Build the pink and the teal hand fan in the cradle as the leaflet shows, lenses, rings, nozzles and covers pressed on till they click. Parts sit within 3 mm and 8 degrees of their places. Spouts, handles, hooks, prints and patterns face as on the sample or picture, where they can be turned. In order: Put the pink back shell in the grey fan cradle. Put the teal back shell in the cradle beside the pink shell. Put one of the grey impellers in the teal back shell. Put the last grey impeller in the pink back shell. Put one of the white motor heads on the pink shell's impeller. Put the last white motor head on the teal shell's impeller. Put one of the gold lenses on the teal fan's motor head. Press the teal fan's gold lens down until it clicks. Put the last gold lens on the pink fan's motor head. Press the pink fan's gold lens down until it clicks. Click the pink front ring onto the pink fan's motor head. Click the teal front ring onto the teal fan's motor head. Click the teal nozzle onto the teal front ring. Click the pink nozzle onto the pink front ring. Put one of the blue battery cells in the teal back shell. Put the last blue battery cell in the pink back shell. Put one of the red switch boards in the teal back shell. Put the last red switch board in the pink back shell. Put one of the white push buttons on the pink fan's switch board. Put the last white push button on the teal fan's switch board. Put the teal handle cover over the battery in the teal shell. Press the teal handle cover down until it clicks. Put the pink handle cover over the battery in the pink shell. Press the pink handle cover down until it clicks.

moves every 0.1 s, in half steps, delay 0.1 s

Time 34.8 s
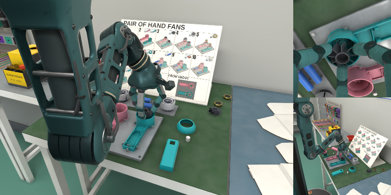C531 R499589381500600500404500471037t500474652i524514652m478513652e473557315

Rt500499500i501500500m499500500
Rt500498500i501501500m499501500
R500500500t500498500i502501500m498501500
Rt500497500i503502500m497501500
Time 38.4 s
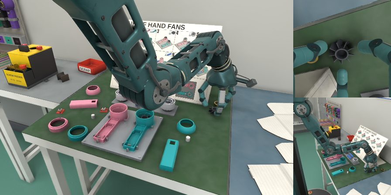C531 R561598398500600500407500463052t500467653i530517652m470517652e499547344

R500510500t500505500i496498500m504498500
R500506500t500505500i497498500m504498500
Rt500505500i497498500m504498500
Rt500505500i497498500m504498500
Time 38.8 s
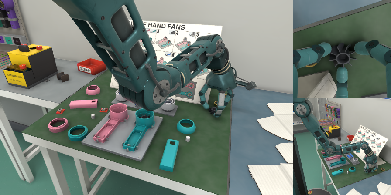C531 R561600398500600500407500463041t500473653i526515652m474515652e499548344

Rt500501500i500500501m501500500
Rt500504498i495497498m505497498
R498498499t500508496i489494495m511494495
R494488500t500511495i486492494m514492494
R483474499
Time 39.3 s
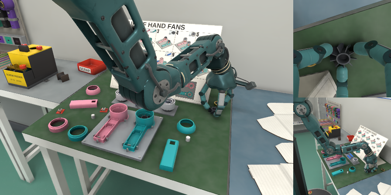C531 R561599398500600500407500463038t500475652i525514652m476514652e499548344

R452464495498500499500
R417460492498502499500
R392462490
R379464489
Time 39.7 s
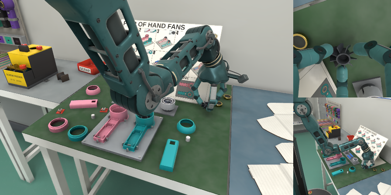C531 R551592397501600500407501463037t500476652i524514652m476514652e493550341

R375470488497500501500
R375476488
R375482488
R373488489
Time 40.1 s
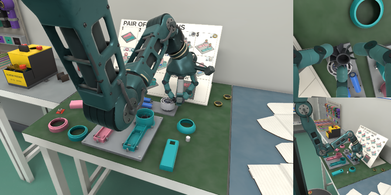C531 R524585395501600499407501464037t500476652i524514652m476514652e481554334

R371492488
R373494489
R375496488501498503500
R385500490
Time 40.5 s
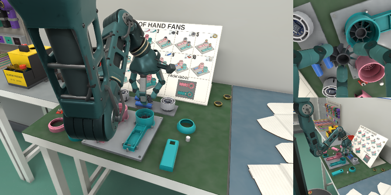C531 R496583392501600499407501464037t500476652i524514652m476514652e474556327

R417508492
R450512497
R477510499
hold
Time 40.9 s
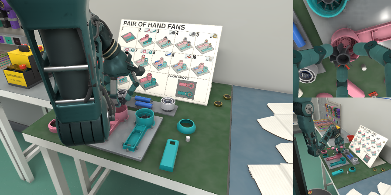C531 R477584390501600500407501463037t500476652i524514652m476514652e471556325

R500500500
hold
R500500500
R500508500502500501500
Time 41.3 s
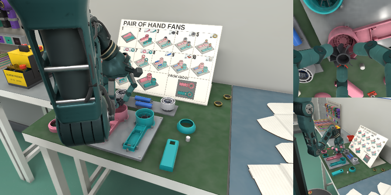C531 R477585390500600500407500463037t500476652i524514652m476514652e471556325

R501514498
R501516498
R501516498
R500512500
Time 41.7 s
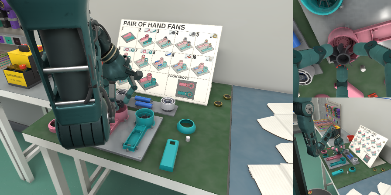C531 R477587390500600500407500463037t500476652i524514652m476514652e471556324

R500508500
R500506500
hold
hold
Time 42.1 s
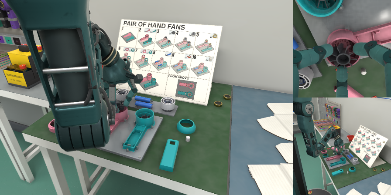C531 R477589390500600500407500463037t500476652i524514652m476514652e471557323

Rt500507497i490495496m510495496
Rt500502499i497498499m503498499
R500498500t500499500i501500500m499500500
Rt500499500i501501500m499501500
Rt500498500i502501500m499501500
Rt500498500i502501500m498501500
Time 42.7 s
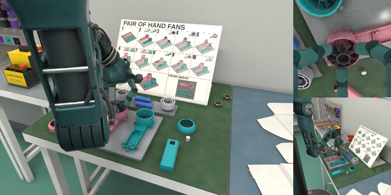C531 R477589389500600500407500463041t500474652i526515652m475515652e471557323

hold
Rt500497500
Rt500497500
hold
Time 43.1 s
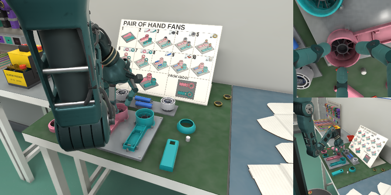C531 R477589390500600500407500463045t500470652i527516652m473516652e471557323

Rt500498500
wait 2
R500484504t500494500i505503500m494503500
R500472515t500488500i510506500m489506500
R499476549500504500500t500488500i511506500m489506500
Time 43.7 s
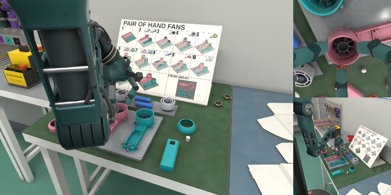C531 R477587390500600501407500463052t500465652i530517652m470517652e471556323

R498488584500508500500
R499494612500510500500
R499498618500510500500
R498506588500506500500
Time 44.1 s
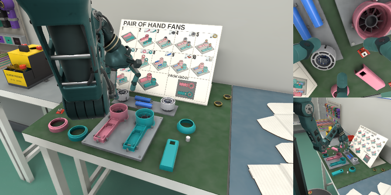C531 R477584406500600500405500467072t500456652i538522652m462522652e469553341

R499514549500504500500
R499510519
hold
R501500498
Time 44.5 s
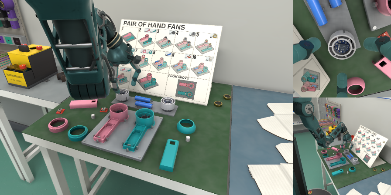C531 R476586420500600499404500471073t500455652i539522652m461522652e468548353

hold
R500502500t500502500i498499500m502499500
R500512500t500504500i496498500m504498500
R501522498t500504500
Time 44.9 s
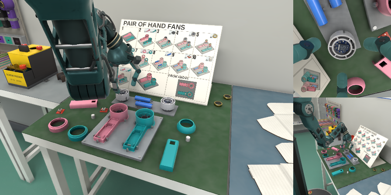C531 R476586420500600500404500471072t500456652i539522652m462522652e468548352

R501524498t500504500i496498500m504498500
R500524500t500504500i496498500m504498500
R499520502t500504500m504498500
R500514500t500504500i496498500m504498500
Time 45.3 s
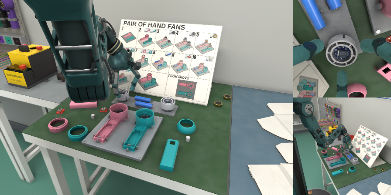C531 R476592420500600500404500471061t500461652i534519652m467519652e468549351

R500508500t500504500i496498500m504498500
R500506500t500504500m504498500
Rt500504500i497498500m504498500
Rt500504500i497498500m504498500
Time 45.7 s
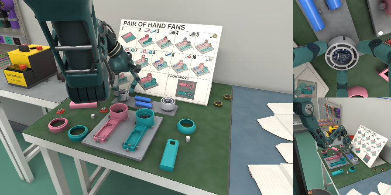C531 R476594420500600500404500471052t500466652i530517652m470517652e468549351

Rt500499500i497498500m499500500
Rt500501500i498499500m502499500
R500498500t500505498i494497498m507496497
R500486500t500510497i490494496m512493496
R501470498500498500500t500510497i488493495m513493495
R499456480500490500500m512493496
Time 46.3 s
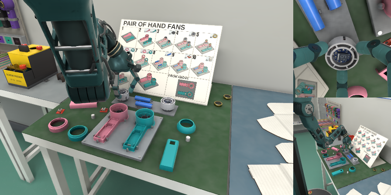C531 R476593420500600500404500471048t500468652i528516652m472516652e468549351

R500448457500480500500
R500450426500464500500i489494496
R500456405500452500500
R499474396498450499500
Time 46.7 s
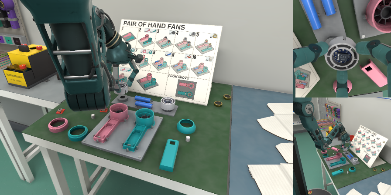C531 R476582411500600500410500456047t500468652i527516651m473516652e469552343

R501492403498452499500
R501508435500466500500
R501516466500482500500
R499512487
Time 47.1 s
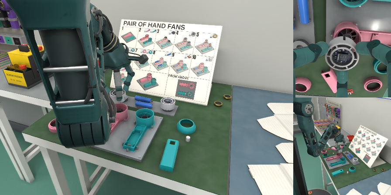C531 R476579391501600501430501429047t500468652i527516651m473516652e472557323

hold
hold
hold
R500510500t500511496i486492495m515492494
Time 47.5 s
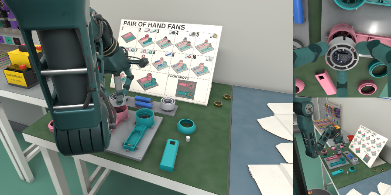C531 R476581390501600500432501427047t500468652i527516651m473516652e472557320

R503518499t500517494i479488491m523488490
R501522498t500519493i477487490m524487489
R500520500m524487489
R500518500m524487489
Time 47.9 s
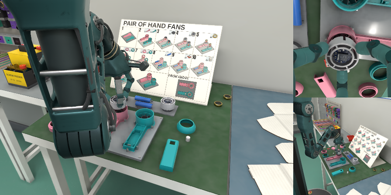C531 R476584389500600500432501427046t500469652i527516651m473516652e472557318

R500514500m524487489
R500512500
R500512500
R500514500
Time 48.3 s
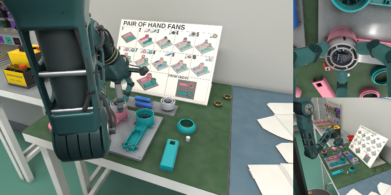C531 R476587389500600500432501427046t500469652i527516651m473516652e472557317

R500514500
R500516500
R500518500
hold
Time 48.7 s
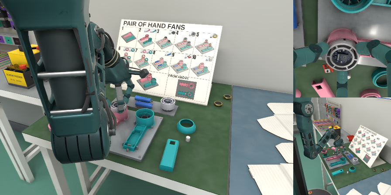C531 R476589390501600501432501427045t500469652i527516651m473516652e473557316

hold
R500518500t500522491i473485487m528484486
R500520500t500533483i461478474m540477472
R500524500t500535481i459477471m542476469
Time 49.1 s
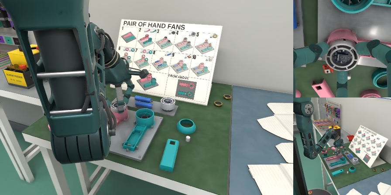C531 R476589390501600501432501427045t500469651i527515651m473516651e473557316

R500528500
R501528498
hold
hold
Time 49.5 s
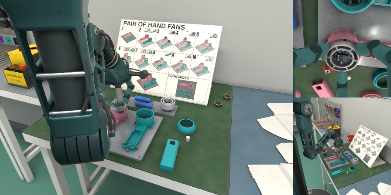C531 R476590390500600502432501427044t500470651i526515649m473516651e473557316

R501514498t500519493i477487490m524486489
R501504498t500500501i499500500m501500500
R500502500t500499500i500500501m499500500
Rt500499500i501500500m499500500
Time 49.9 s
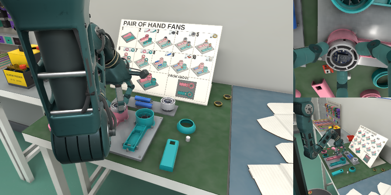C531 R476590390500600501432501427047t500468652i527516650m472516652e473557316

R499502497t500499499m499500500
Rt500498500i501501500m499501500
hold
Rt500499500
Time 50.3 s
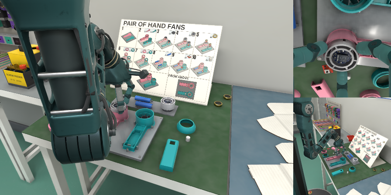C531 R476590390500600500432501427051t500466651i528516650m470517652e473557316

R500490500t500493500i507504501m494504500
R502474501t500491501i509505502m492505501
R517468507500502500500t500492501
R538468513499506502500i505503501
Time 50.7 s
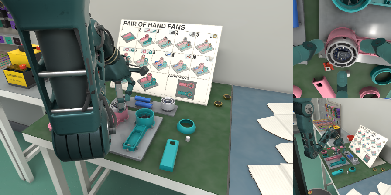C531 R476587390500600500432501427062t500460652i533519651m466520652e472557317

R568478524501508503500t500498500m498501500
R593490532500512500500
R607500535498514499500t500499500
R610504537501512498500
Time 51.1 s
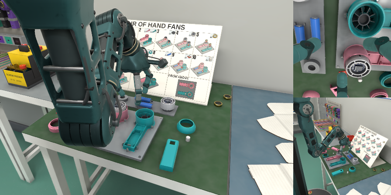C531 R493582395499600500426499433072t500456652i538522652m462522653e473556324

R607506533501512498500
R599508528499510497500
R571512521501508498500
R540516512
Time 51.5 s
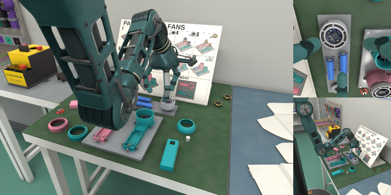C531 R516584402499600500421499439072t500456652i538522652m462522653e480554335

R517514505501502498500
hold
hold
R500510500t500502500i499499500m502499500
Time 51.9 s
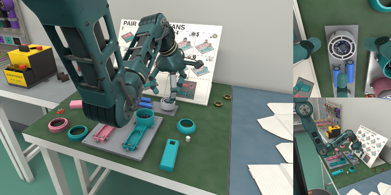C531 R519586403500600500420500440072t500456652i538522652m462522653e482554337

R502522501t500505500i496498500m504497500
R500526500
R500526500t500505500i496498500m505497500
R500522500t500505500i496498500m505497500
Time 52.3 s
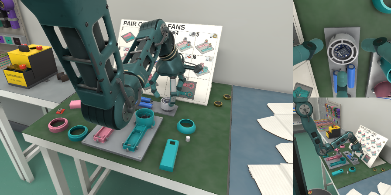C531 R519590403500600500420500440064t500460652i535520652m465520653e481554335

R500514500t500505500i496498500m505497500
R500508500t500505500i496498500m505497500
R500504500t500505500i496498500m505497500
R500502500t500505500i496498500m505497500
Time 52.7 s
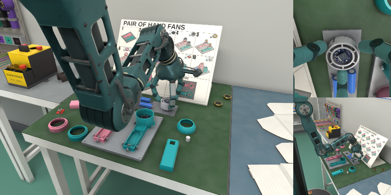C531 R520593403500600500420500440053t500466652i531518652m471517653e481554334

Rt500505500i496498500m505497500
Rt500502499i498499499m503498499
Rt500505498i493496498m507496497
R500500500t500509497i488493496m512493495
R500486500t500510497i487493496m513492495
R497470497
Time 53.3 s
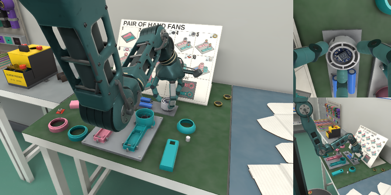C531 R520594403500600500420500440047t500468652i529517652m473515652e481554334

R486456486500508500500
R471448471500520500500
R451448450500534500500
R435454432499546502500
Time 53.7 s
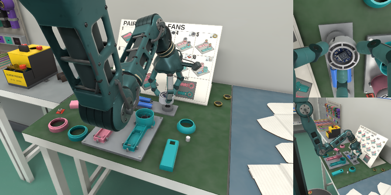C531 R516585400500600500416500446047t500469652i528516652m473515652e480555334

R428472427499550502500
R433492431497546501500
R453508451497532501500
R476516473499518502500
